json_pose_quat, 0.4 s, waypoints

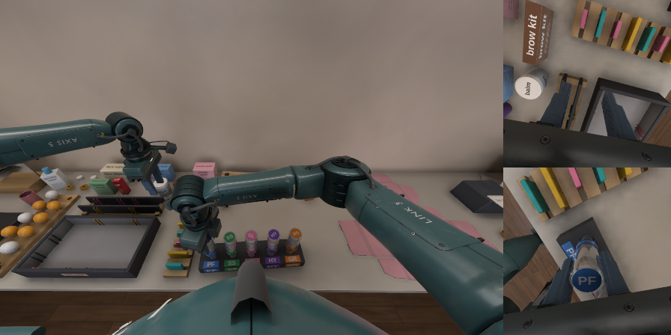R 324 120 943, 0 0 -100, 98 -20 0, 34. L 481 307 1005, 0 0 -100, -100 -4 0, 42. Base. Head 0 41. Camera 113 0 1407, 75 0 -66, 0 -100 0
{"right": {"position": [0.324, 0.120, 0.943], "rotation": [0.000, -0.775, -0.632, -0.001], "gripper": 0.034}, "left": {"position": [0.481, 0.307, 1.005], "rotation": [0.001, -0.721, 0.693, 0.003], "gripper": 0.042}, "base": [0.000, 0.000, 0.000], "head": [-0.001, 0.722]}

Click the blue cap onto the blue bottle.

{"right": {"position": [0.324, 0.121, 0.931], "rotation": [-0.001, -0.775, -0.632, 0.000], "gripper": 0.024}}
